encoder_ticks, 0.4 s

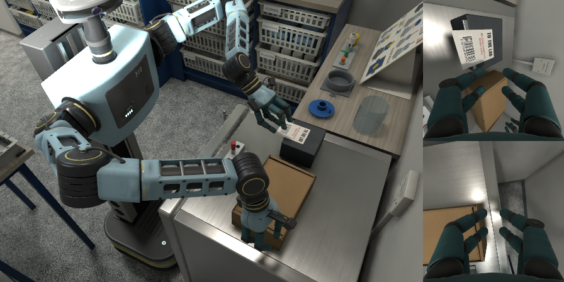R joints 119 29 -125 75 -72 68 -38, 620 -207 131, 26 -5 -96, -22 -98 0, 19, tips 19 -18 131, 19 18 131, -19 18 131, -19 -18 131. L joints 114 56 -115 128 -130 58 76, 540 150 142, 74 -14 -66, 65 -13 75, 29, tips 18 23 131, 19 -23 131, -19 -23 131, -19 23 131. Torso joints 646. Base. Camera 670 -523 855, -32 56 -76, 90 44 -5
3403,2376,622,2905,1224,2825,1614,19,19,-18,131,19,18,131,-19,18,131,-19,-18,131,3350,2686,741,3502,564,2707,2915,29,18,23,131,19,-23,131,-19,-23,131,-19,23,131,646,0,0,2048

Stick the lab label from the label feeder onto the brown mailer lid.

3397,2372,623,2893,1226,2825,1608,19,19,-18,131,19,18,131,-19,18,131,-19,-17,130,3348,2680,741,3493,567,2703,2913,30,18,23,131,19,-23,131,-19,-24,131,-19,23,131,646,-15,0,2113
